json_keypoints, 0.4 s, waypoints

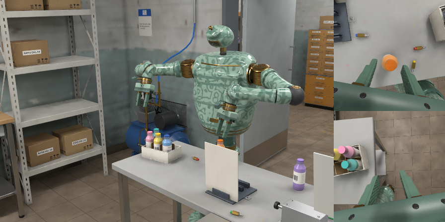R 429 -318 242, 35 0 -93, 1 -100 0, 44. L 450 218 170, 28 -16 -95, -50 -87 0, 52. Base. Camera 1972 1072 765, -76 -59 -26, -61 79 -3
{"right": {"points": [386.1, -318.2, 354.5, 428.2, -285.7, 242.2, 429.1, -349.8, 242.3]}, "left": {"points": [416.0, 237.1, 283.9, 432.3, 186.9, 170.2, 468.1, 249.6, 170.6]}, "base": [0.0, 0.0, 0.000]}

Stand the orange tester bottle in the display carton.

{"right": {"points": [386.2, -318.3, 354.4, 428.3, -285.9, 242.2, 429.2, -349.9, 242.2]}, "left": {"points": [414.1, 231.8, 244.6, 430.4, 181.5, 131.0, 466.3, 244.2, 131.4]}, "base": [0.0, -0.2, 0.000]}
